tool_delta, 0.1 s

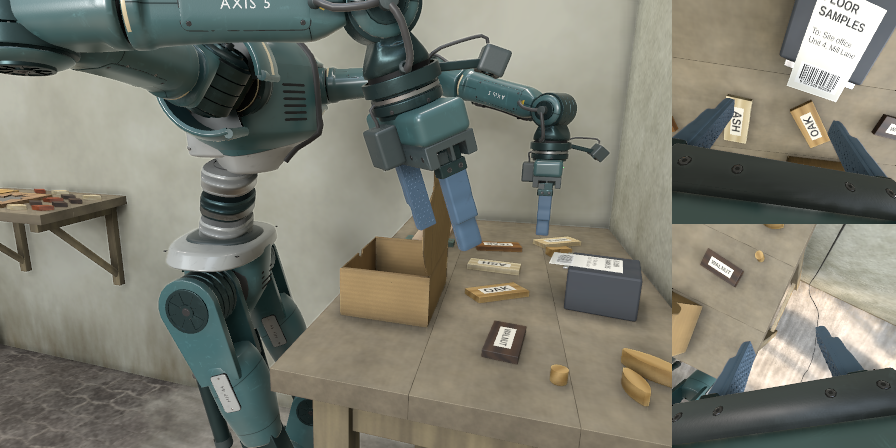R 105 111 452, 33 94 10, 31 0 -95, 72. L 397 212 887, 1 100 0, -42 0 -91, 110. Base. Camera 346, 0 23 97, 100 1 0

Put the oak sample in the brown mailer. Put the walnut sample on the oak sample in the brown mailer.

R500499499500500500500 L499499499500500500500 B504495498
